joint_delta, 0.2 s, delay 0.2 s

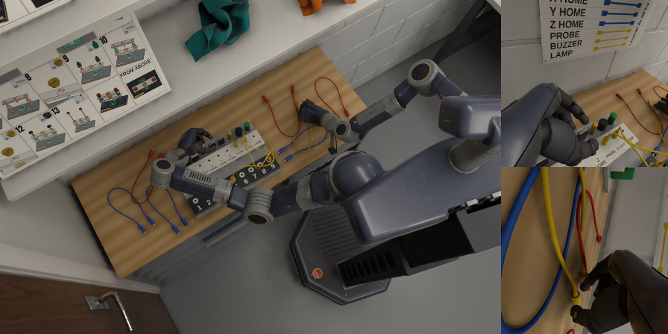R joints -9 63 -126 68 -6 -58 58, 510 94 19, 74 -30 -61, 37 93 0, 12, tips 15 28 124, 15 66 125, 7 43 74, -10 40 66, -21 39 60. L joints 73 50 -19 51 72 -106 -30, 407 505 199, -2 -72 -70, -100 3 0, 12, tips 15 -28 125, 15 -66 125, 6 -43 74, -10 -40 66, -21 -39 60. Torso joints 638. Base. Camera -116 538 1444, 31 -10 -95, -30 -96 1

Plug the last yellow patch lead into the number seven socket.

R496489500484491507507499t500501500i500500500m500500500r500501499l500500500 L500500500499500501499499t500499500i500500500m500500500r500500500l500500500 B500500500
